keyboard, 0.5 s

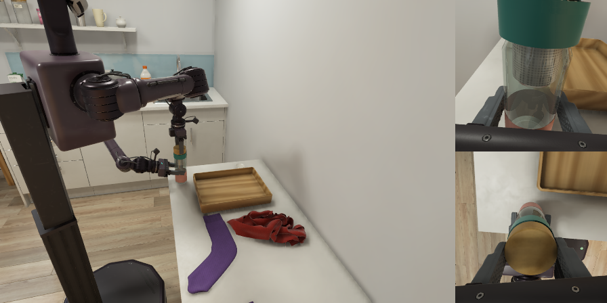R -217 591 1114, 0 100 0, 43 0 -90, 61. L -212 717 1115, 93 25 27, 28 0 -96, 61. Base. Camera 794, 2 47 88, 100 -5 0

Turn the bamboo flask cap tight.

R> f1 e59 x10 L> x10
